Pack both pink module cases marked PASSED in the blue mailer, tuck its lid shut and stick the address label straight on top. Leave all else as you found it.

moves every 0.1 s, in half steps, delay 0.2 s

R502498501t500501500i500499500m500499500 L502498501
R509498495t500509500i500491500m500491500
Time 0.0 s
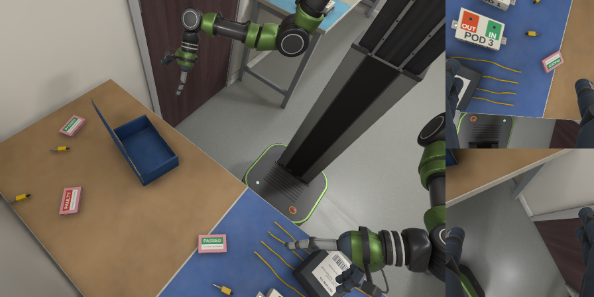C558 R462670436449586503458472586126t500425646i512574647m488574647e567609428 L563639262457589483418469549126t500575645i512426647m488426647e652607333

R518498489t500508502i500497501m500497501
R538498469t500515504i500489503m500489503
R562498451t500503499i500497499m500497499
R582498432t500500498i500498499m500498499
R598498420t500497497i500501498m500501498
R602498417t500499499 L504500500
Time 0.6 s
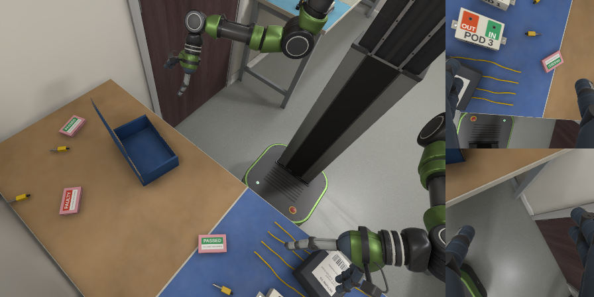C558 R465670433449586504458472586112t500437648i512566649m488566649e572610426 L563639263457589483418469549126t500575645i512426647m488426647e652607333

R598498420t500515502i500488502m500488502
R581498434t500502500i500497500m500497500
R559500452t500510501i500493501m500493501
R535500472t500494499i500503499m500503499
R517500486t500495499i500503499m500503499
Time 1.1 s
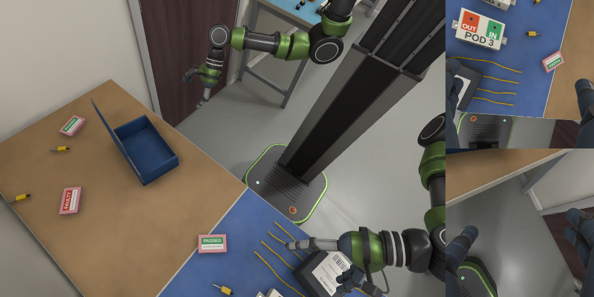C558 R486670416449586504458471586099t500443647i512559648m488559648e594610423 L564639262457589483418469549126t500575645i512426647m488426647e652607333

hold
hold
hold
hold
hold
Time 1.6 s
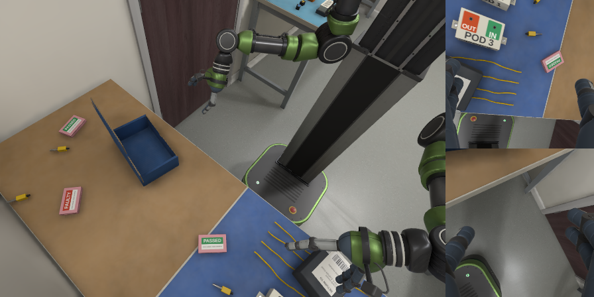C558 R491670412449586503458472586108t500437646i512562647m488562647e598609424 L563639262457589483418469549126t500575645i512426647m488426647e652607333

hold
R503498503 L503496503
hold
hold
L504498502
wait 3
B501497500
B503490501
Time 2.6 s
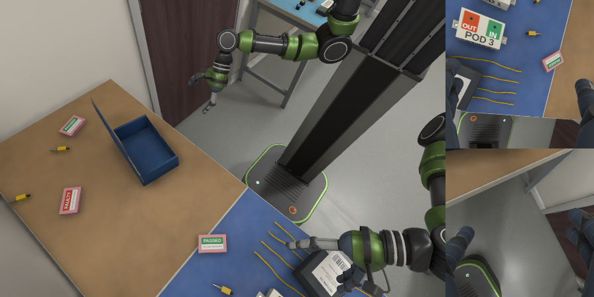C558 R491670412449586503458472586108t500437646i512562647m488562647e598609424 L564639263457589483418469549126t500575645i512426647m488426647e652608333

B506481501
B510471502
B513462502
B515453503
B517447503
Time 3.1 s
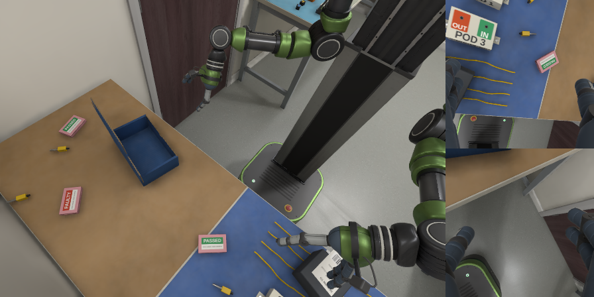C558 R485669414448586504458471586108t500437646i512562647m488562647e591609426 L559639265456588484418469548126t500575645i512426647m488426647e645607336

B519441504
B521438504
B522436504
B522435503
B521435504
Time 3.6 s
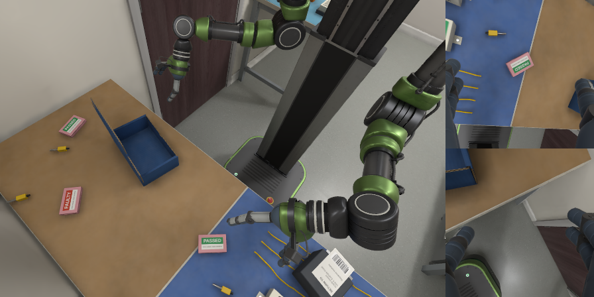C558 R456670424449586503457472586108t500437646i512562647m488562647e563609437 L531639275457589483417469547126t500575645i512426647m488426647e618608347

B520437504
B519441504
B518446503
B516452503
R505496498 B513460502
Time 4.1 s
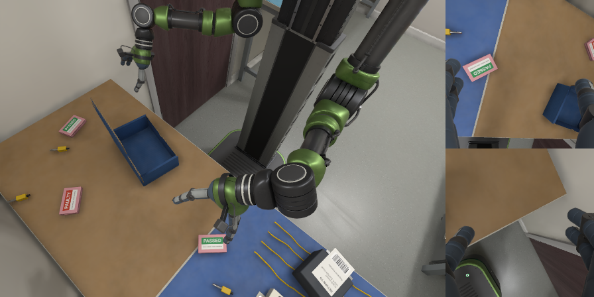C558 R422670434449586502456472585108t500437646i512562647m488562647e530609449 L500639287457589482417469546126t500575645i512426647m488426647e586608360

B510469502
B507478501
B504487501
hold
hold
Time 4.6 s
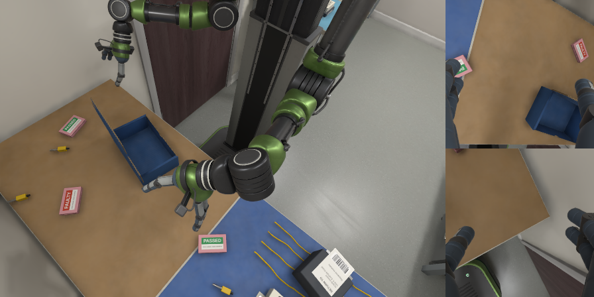C558 R403670440449586501455472585108t500437646i512562647m488562647e510609456 L481639294458589482416469545126t500575645i512426647m488426647e568608367

hold
hold
hold
hold
hold
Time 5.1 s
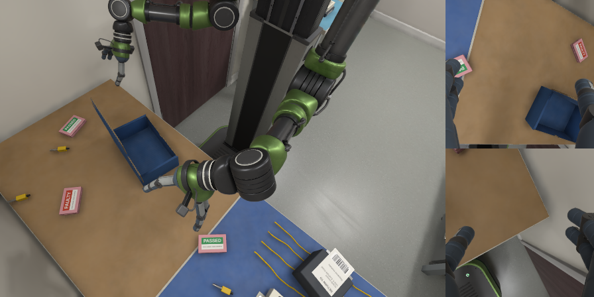C558 R403670440449586502455472585108t500437646i512562647m488562647e509609456 L481639294457589482416469545126t500575645i512426647m488426647e567608368

hold
hold
hold
hold
hold
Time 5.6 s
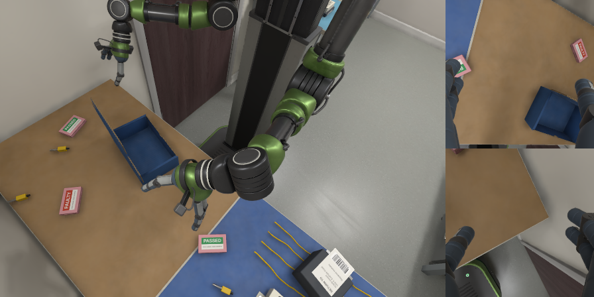C558 R402670441449586501455472585108t500437646i512562647m488562647e509609457 L481639294457589482416469545126t500575645i512426647m488426647e566608368

hold
R501504503 L501502503
R502516501e500516500 L502516501e500516500
R502532501e500534500 L502534501e500534500
R502546501e500550500 L502548501e498550499
R502548501e500554500 L502548501e498554499
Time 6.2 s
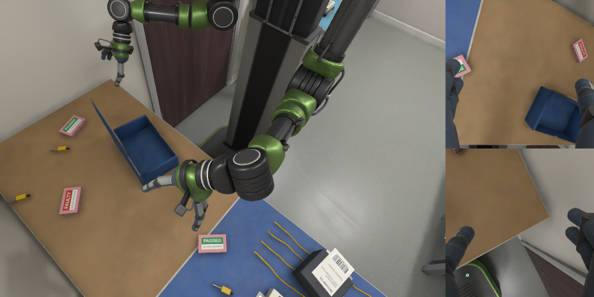C558 R402671441449586501455472585108t500437646i512562647m488562647e509610456 L481640294457589482416469545126t500575645i512426647m488426647e566608368

R502540501e500546500 L502540501e498544499
R502524501
hold
R501502503
hold
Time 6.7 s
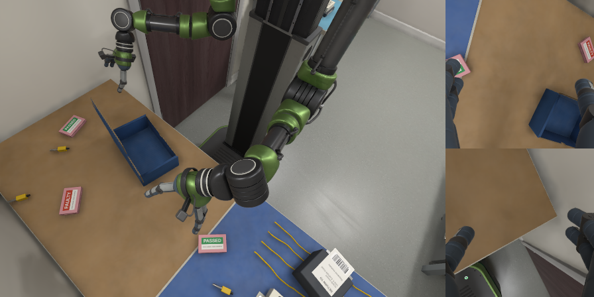C558 R402680441449586502455472585108t500437646i512562647m488562647e509619457 L481649294457589482416469545126t500575645i512426647m488426647e566617368

hold
hold
R493500490498504499500 L506506501498496499500t500495500i500505500m500505500
R485502480496510498500 L511516501495494496500t500489500i500510500m500510500
R469506457494522499500 L522532499490486493500t500491503i500507502m500507502
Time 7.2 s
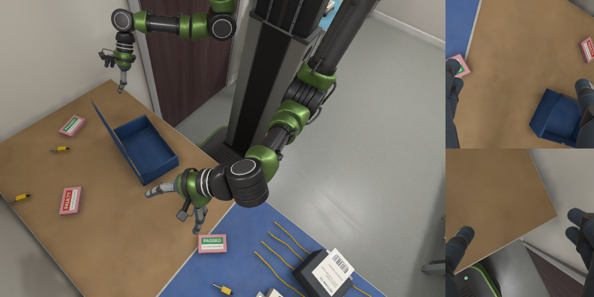C558 R402680441449586501455472585108t500437646i512562647m488562647e509619456 L481649294457589482416469545126t500575645i512426647m488426647e566617368

R455510440492532498500 L530548496485480489500t500499500i500501500m500501500
R443514423489540499500 L540560494480474486500t500497499i500504499m500504499
R435514415487542499500 L544570491479470484500t500499498i500502499m500502499
R435516411486544498500 L546572490477468483500t500498499i500503499m500503499
R433514410486544498500 L548574491477468483500t500494501i500504501m500504501
